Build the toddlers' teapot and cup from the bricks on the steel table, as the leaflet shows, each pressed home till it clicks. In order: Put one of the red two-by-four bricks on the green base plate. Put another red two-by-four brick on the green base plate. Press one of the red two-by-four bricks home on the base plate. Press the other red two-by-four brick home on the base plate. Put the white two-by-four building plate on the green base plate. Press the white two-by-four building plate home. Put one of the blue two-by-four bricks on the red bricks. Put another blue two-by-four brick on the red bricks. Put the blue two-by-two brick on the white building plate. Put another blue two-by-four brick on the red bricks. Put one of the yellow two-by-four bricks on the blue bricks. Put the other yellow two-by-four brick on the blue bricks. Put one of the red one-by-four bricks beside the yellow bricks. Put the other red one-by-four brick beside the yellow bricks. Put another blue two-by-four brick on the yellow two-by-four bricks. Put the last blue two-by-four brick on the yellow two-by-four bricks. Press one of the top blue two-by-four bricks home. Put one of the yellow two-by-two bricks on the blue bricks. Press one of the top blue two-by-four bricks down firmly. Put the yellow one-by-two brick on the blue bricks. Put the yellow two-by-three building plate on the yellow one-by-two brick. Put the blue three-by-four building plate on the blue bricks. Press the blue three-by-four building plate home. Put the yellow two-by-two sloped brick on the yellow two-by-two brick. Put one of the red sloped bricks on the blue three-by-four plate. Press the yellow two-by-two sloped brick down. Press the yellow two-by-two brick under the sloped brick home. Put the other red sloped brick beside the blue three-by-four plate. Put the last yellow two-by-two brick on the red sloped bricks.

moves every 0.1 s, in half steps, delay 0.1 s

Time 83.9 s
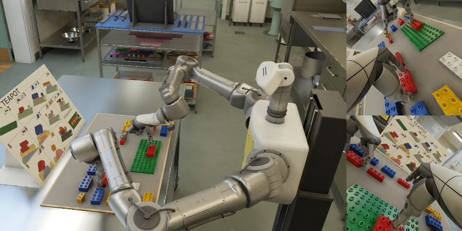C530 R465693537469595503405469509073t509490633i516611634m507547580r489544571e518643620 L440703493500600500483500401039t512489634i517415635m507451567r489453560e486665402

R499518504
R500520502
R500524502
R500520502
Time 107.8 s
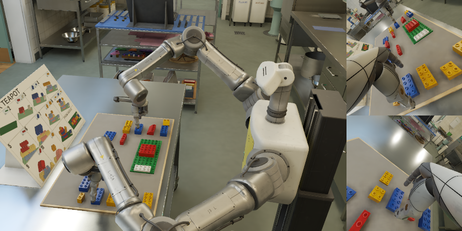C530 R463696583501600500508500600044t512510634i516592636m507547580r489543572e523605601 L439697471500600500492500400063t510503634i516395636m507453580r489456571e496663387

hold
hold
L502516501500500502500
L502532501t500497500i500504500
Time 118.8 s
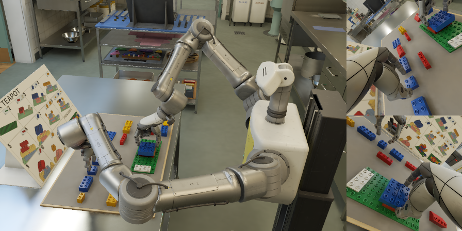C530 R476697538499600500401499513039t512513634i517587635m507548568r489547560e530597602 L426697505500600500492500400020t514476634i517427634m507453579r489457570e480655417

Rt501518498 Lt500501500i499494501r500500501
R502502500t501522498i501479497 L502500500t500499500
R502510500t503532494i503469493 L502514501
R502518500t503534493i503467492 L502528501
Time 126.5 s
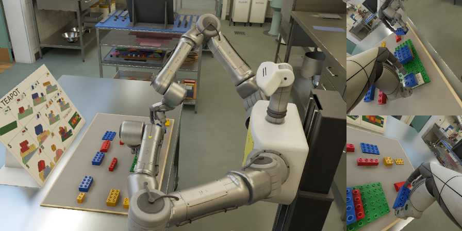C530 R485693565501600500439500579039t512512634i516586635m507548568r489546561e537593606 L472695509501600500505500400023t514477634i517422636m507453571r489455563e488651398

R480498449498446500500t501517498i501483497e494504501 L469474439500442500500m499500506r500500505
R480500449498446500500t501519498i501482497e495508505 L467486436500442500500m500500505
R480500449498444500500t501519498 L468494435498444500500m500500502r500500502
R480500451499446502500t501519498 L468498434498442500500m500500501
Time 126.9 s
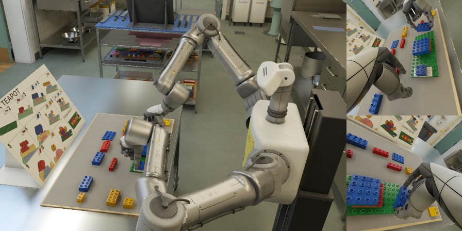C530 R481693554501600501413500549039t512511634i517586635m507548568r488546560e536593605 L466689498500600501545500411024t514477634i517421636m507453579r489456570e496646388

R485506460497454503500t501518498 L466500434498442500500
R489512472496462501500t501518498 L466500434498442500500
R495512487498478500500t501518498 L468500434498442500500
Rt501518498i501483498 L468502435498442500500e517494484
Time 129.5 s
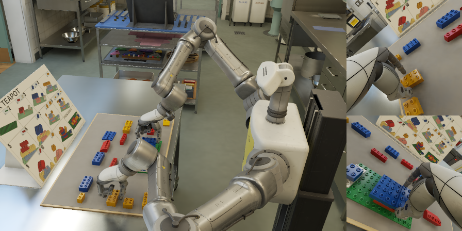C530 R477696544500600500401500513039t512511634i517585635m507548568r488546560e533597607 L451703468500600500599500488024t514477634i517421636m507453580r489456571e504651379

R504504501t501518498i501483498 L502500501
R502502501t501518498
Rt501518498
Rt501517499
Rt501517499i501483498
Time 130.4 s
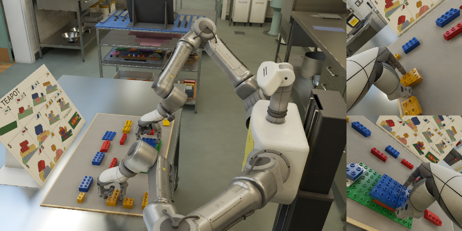C530 R477696544500600500401500513039t512512634i516585635m507548568r488546560e533598607 L451703468500600501599500488020t514475634i516424636m507453580r489456571e504652379

R502514501t502528495i503473494
Rt502528496 Lt500501500i500502499
Rt502527496i503474495 Lt501490497i502513496m500500499r500500499
Rt502527496i502475495 Lt502479494i503522493m500500496r500500497
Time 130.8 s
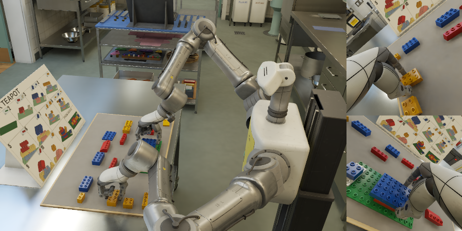C530 R477697544500600500401500513039t512512634i517585635m507548568r488546560e532598607 L451703468500600501599500488016t515473634i516428636m507453580r489456571e503652379

Rt502526496 Lt503472491i504526490
R502508501t501513499i501487498 Lt502471491i504527490m500500497r500500497
R502502501t500501500i501500500 Lt502472491i504526490m500500497r500500497
R502498501t500499500 Lt502474492i504525491m500500497r500500497
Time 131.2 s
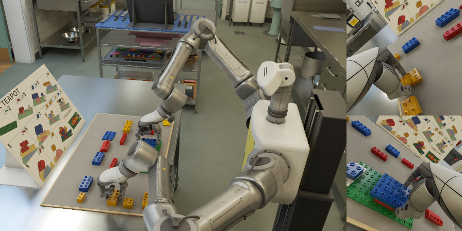C530 R477697544500600500401500513039t512511634i516585635m507548568r488546560e532598607 L451703468500600501599500488014t515472634i516430635m507453576r489456568e503652379

Ri500501500 Lt502476493i504522492m500500497r500500497
L503480505t502478494i504520493m500500497r500499497
R502496501t500499500i500501500 L507452511t501480494i503519494m500500497r500499497
R502478501t499497500i500504500e510490500 L515432536t501482495i502517495m500500497r500499497e480464527
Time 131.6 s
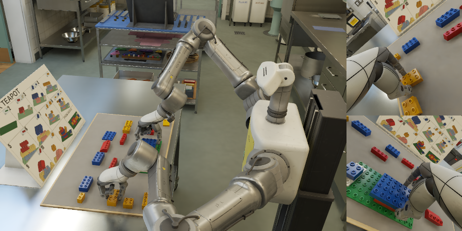C530 R477697544500600500401500513042t512509634i517588635m507548568r488546560e532598607 L451702468500600501599500488014t515472634i517430635m507453572r489456564e503652379

R501450504t499496500e526480506 L527428572t501483495m500499497r500499498e456464556
R495422514500498500500t500498500i500504500m500499502r500499502e542478521 L538444602t501483496i503517495e436476585
R486402528500496500500t500501500i500503500m500499506r500499505e554482537 L542470619t501484496r500498499e426490604
R472404548500496500500m500498508r500499507e552496547 L543490623t501483496e428498615
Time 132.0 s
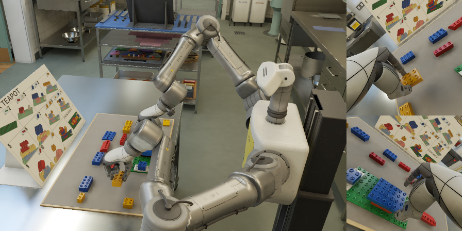C530 R476688545500600500401500513047t511506634i517592635m507548568r488546560e538594609 L456689481500600501599500488015t515472634i516430635m507452568r489455561e495645389

R459422569500496500500t500502500m500499508r501499506e543512554 L546496625t501483495i502516495e435500624
R447450588500496498500m500500506r501499505e531528554 L546498625500502500500t501483495e444498630
R439476600500496500500r500499504e518538551 L544498625t501483495e455498634
R440494596500496500500r500499503e508540543 L546498625t501482495i502517494e466496635
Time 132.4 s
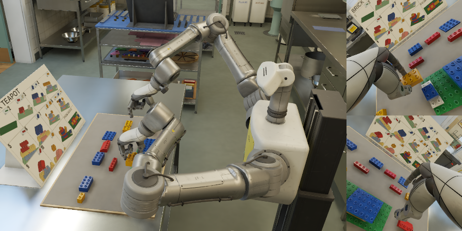C530 R468672558500600500400500510046t512508634i517593635m507546578r489544568e548596620 L464688507500600500599500488015t515472634i517430635m507452568r489453560e482644414

R450500584 L545498623t501481495i502518494e479490636
R463500562500498502500 L543498613t501480495i502519494e494466623
R475498543 L537498596t501479494i503520494e504462604
R485496524 L529500573502502500500t501479494
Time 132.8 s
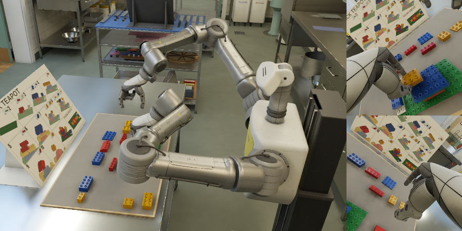C530 R456671576501600500400501507046t512508634i517593635m507547580r489543571e549603627 L473688533500600500599500488015t515472634i516430635m507452568r489453560e477640443

L520510549t501481495i503519494
R498498499 L510512524t501482495i503518494
L506506507t501483495
Lt501483496i503517495
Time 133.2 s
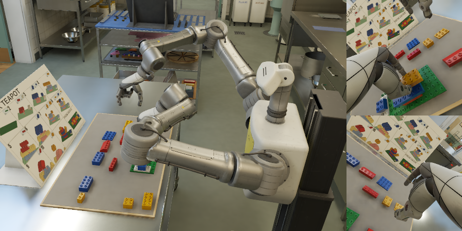C530 R454671580500600500400500507046t512508634i517593635m507547580r489543571e549604628 L477690545500600500599500487015t515472634i516430635m507452568r489453560e477638455

Lt501483496i503516495
Lt501482495
Lt501482495
Lt501482495
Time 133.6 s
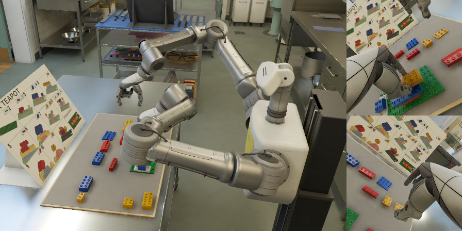C530 R454671580500600500400500507046t512508634i517593635m507547580r489543571e549604628 L477690545500600500599500487015t515472634i517430635m507452568r489453560e477638456

R503498495 L501498494t501482495i502517495
Lt501482495
Lt501482495
Lt501482495
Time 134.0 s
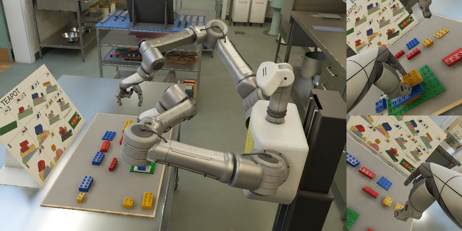C530 R454671579500600500400500507046t512508634i517593635m507547580r489543571e549604628 L477690545500600500599500487015t515472634i517430635m507452568r489453560e477639455

Lt501482496
Ri500497500 L501498498500498500500t501483496i502516495
Rt501504500i500494500 L501500496500496500500t501484496
Rt501507500i499491500 L501504498500494500500t501484496
Rt502510500i500490500 L501506498t500485496i502515496
Rt502510500i500495500 L501506498t500485496i502514496
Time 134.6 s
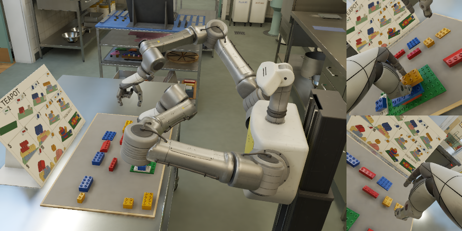C530 R454671579500600500400500507039t512512634i516587635m507547580r489543571e549604628 L477691545500600500599500489015t515472634i516430635m507452568r489453560e477639456

Rt501508500i500496500 Lt500486496
Rt499498500i500497500 Lt500486496
Rt500507499i501486498m500500498r500500498 Lt500485496
Rt500499500i500499500m500500501r500500501 L501500498t500484496i502516495
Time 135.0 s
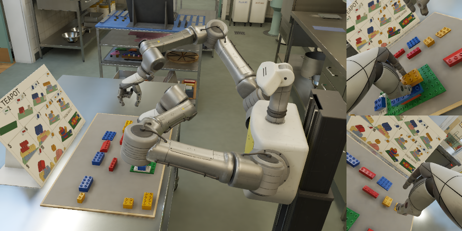C530 R454671579500600500400500507027t514521634i516580635m507547580r489543571e549604628 L477691545500600500599500490015t515472634i516430635m507452568r489453560e477639456

Rt500502501i499502501r500500501 Lt501482495i503517495
Rt500499501i499505501r500500501 L501502498t502477493i504522492r500501500
Rt500501500 L501508498t502469489i505529488
L501514498t503469489i505530488
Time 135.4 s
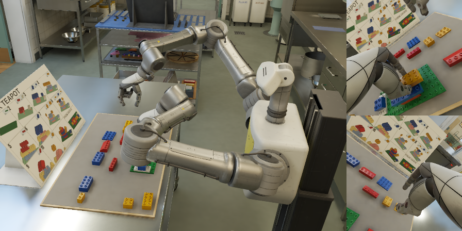C530 R454671579500600500400500507025t514522634i516579635m507547580r489543572e549604628 L477692545500600500599500490014t515472634i517430635m507452568r489453560e477639456

R500498498 L501518498t502468489
L501520498t503468489i506530488
Lt503468489
Lt503469489i506531487
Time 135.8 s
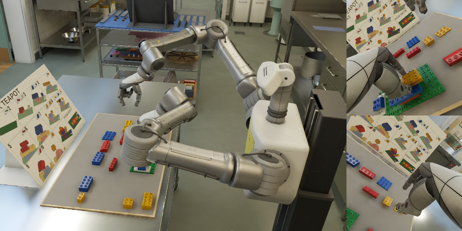C530 R454671579500600500400500507024t514522634i516579635m507547581r489543572e549604628 L477693545500600501599500490014t515472634i516430635m507452568r489454560e477640456

Lt503469489
Lt503469489
Rt500498500i500503500 L501512498t502479494i504521493
Rt499494500i500506500 L501504498t501495499i501505499
Rt498491500i500509500 L501500498500498500500t500501500i499500500
Rt499492500i500507500 L501500498i499500500
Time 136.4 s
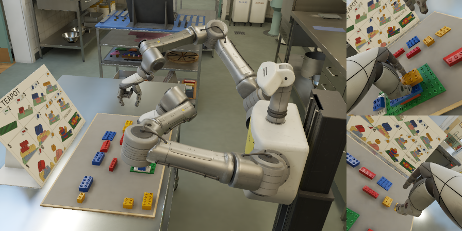C530 R454671579500600500400500507030t513519634i516583635m507547581r489543572e549604628 L477693545500600500599500490016t515473634i517430635m507452568r489454560e477640456

L501498498i500499500
Ri500502500 Lt500500499
L501486496500506500500t499503500i500497500
L499460494500520500500t499506500i500491500m500501505r500501504
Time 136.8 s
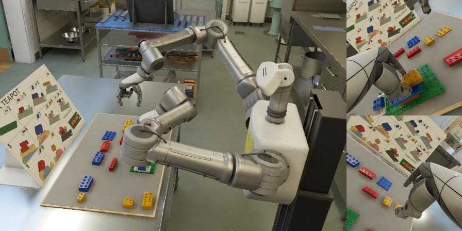C530 R454671579500600500400500507039t512512634i516589635m507547581r489543572e549604628 L477692545500600500600500490018t514475633i516428635m507452568r489454560e477640456

L495436487500536500500t499509500i500488500m500502508r500503507
L483424471502548501500t498510500i500488500m500502508r500503507
L471426455502554500500t498510500i500490500m500500506r500501506e507478400
L462438441500556500500t499508500i500492500m500499504r500500504
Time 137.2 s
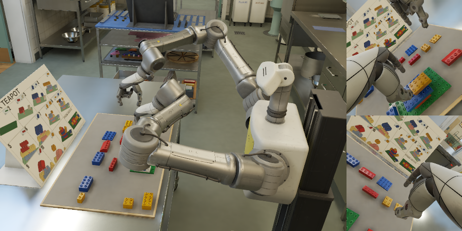C530 R454671579500600500400500507039t512512634i516589635m507547581r489543572e549604628 L474680541500600501593500463034t513485634i516414635m507454576r489457568e478636446

R505498486 L453454433500556500500i500495500m500499503
R512498456 L448472426502556500500
R521498421 L444484421502556500500i500499500r500500501
R528498391e465468447 L444492419502556500500
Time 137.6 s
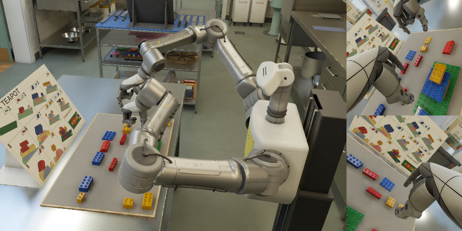C530 R456671574500600500400500507039t512512634i516589635m507547581r489543572e548603627 L464671527500600500571500429044t512491634i516408635m507453580r489457571e481635423

R531498378e460462433 L444496419502556500500
R532498373e457462424 L444498421500556500500
R532498373e457466420 L445500423500554500500
R532498375e457470413 L445500424500554500500
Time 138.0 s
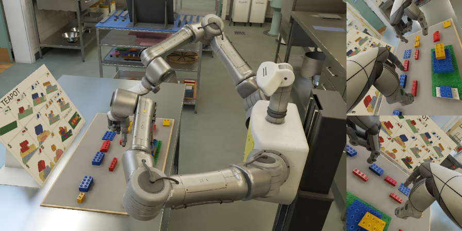C530 R462671549500600500400500507039t512512634i516589635m507547581r489543572e541595614 L453671511500600500537500407045t512491634i516408635m507453580r489457571e486640406

R532498375e460472409 L448498426498554500500
R532498375e463476404 L451498431498552500500
R532498375e466480399 L460498442498546500500
R533498377e470484396 L470498458498534500500
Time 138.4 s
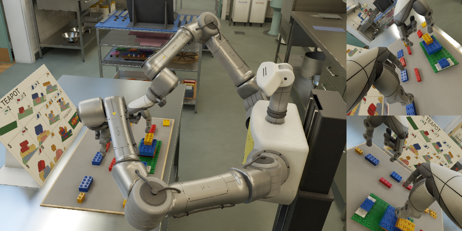C530 R468671522500600500400500507039t512512634i516589635m507547581r489543572e534588594 L442671495500600501500501400045t512491634i516408635m507453580r489457571e487644402

R533500377e473488395 L479498472498522500500
R533500377498498500500e477494392 L491498488498512500500
R533506377e481500392
R531518380e482508389
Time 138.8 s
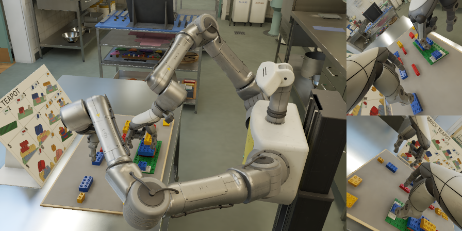C530 R475671496500600500400500507039t512512634i516589635m507547581r489543572e529585572 L437671490500600501485501401045t512491634i516408635m507453580r489457571e486646403

R531536386
R526560399
R523578421 L502500501
R515582451
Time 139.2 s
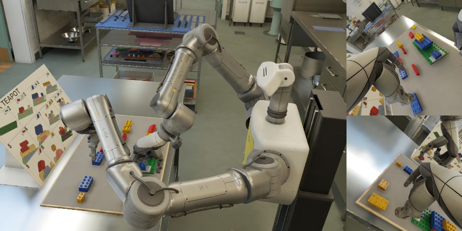C530 R480681473500600500400500507039t512512634i516589635m507547581r489543572e526588548 L438671490500600501485501401045t512491634i516408635m507453580r489457571e486646404

R509572477e460556468
R504554493e454558496
R502536500e463548507
R502516501e480526503
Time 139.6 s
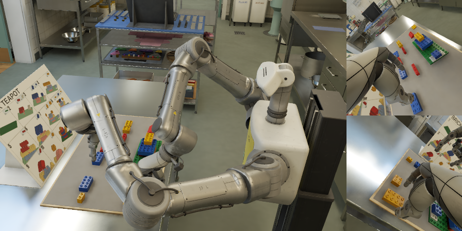C530 R482695467500600500400500507039t512512634i516589635m507547581r489543572e519598539 L437671490500600500485500401045t512491634i516408635m507453580r489457571e486646404

Re490512502
R504498501
hold
hold
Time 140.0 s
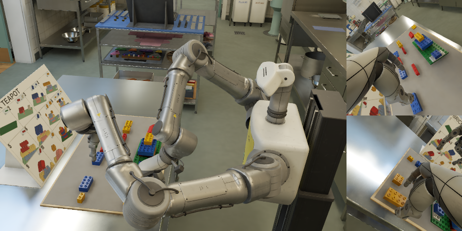C530 R482696467500600500400500507039t512512634i516589635m507547581r489543572e517601540 L438671490500600500485500401045t512491634i516408635m507453580r489457571e486646404

hold
R501498504 L503498503
R501498506 L503498505
hold
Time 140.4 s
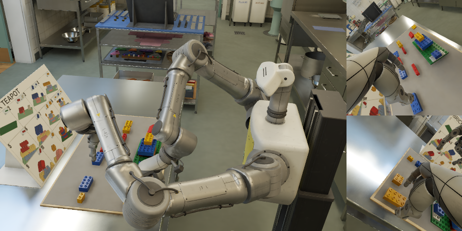C530 R482696468500600500400500507039t512512634i516589635m507547581r489543572e517601540 L438671490500600500485500401045t512491634i516408635m507453580r489457571e486646404

L503498503
hold
hold
R502516501t500502500i500497500 L509498529
R502534501502500500500t501505500i500493500 L516500560
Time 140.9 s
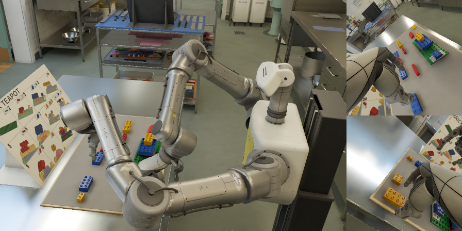C530 R482697468500600500400500507039t512512634i516589635m507547581r489543572e517601541 L438671491500600500486500401045t512491634i516408635m507453580r489457571e486646404

R501534504t501508500i500490500 L525508591
R500522502t501509500i500489500 L528522602
R502512501t501508500i500489500 L527556588
Rt501507500i500495500 L519586561e486540528
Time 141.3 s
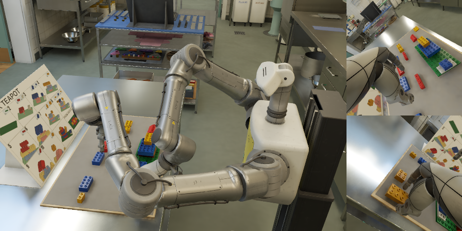C530 R482703468501600501400501507024t514521634i516577635m507547580r489543572e515604538 L442675509500600500485500401045t512491634i516408635m507453580r489457571e482647414

Rt501508500i500495500 L512592532
Rt500501499i501495499m500500499 L508580515
Rt501511497i502484496m500500497r500500497 L503558505
Rt502522493i504474491m500500496 L503538503
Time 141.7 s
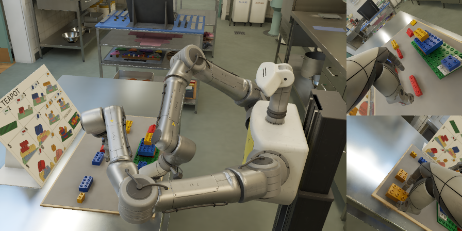C530 R481704468500600501400500507016t515526634i517571635m507547580r489543571e515605538 L444693515500600500485500401045t512491634i516408635m507453580r489457571e480655417

Rt503531490i505471489m500500496r500500497 L503518503
R503492503t503531490i504472489m500500497r500500497 L504506501
R502468508t503530490i498472488m500500497r500500497 L502498501498500500500
R500444518t505530489i488473487m500500497r500500497 L502498500
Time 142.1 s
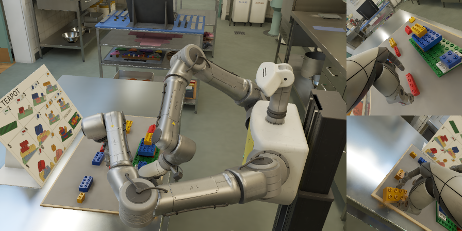C530 R482703468500600501400500507011t515529633i535565635m507547575r489543567e515604538 L444697516500600500485500401045t512491634i516408635m507453580r489457571e480658416

R499430549500502500500i490471486m500500497r500501497
R497434583t506528490i499472488m500500497r500501497e518456584
R493456609500502500500t505523493i502478492m500500497r500501497 L503498503
R491478621500504500500t505519495i501482494m500501497r500501497
